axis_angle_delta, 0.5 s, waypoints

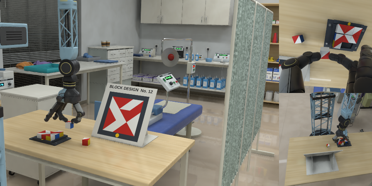R 573 -74 91, 0 2 -100, 14 99 2, 21, tips 0 -25 158, 30 114 166, 0 19 160, -30 108 170. Camera -816 -766 559, 95 23 -20, 24 -97 3

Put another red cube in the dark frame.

position: 0.4 8.3 -1.4; rotation: 0.04 -0.06 -1.00 5.5; gripper: 0.6; thumb: 0.0 0.4 -0.2; index: 0.0 0.0 0.0; middle: 0.0 -0.4 -0.2; ring: 0.0 0.6 -0.5
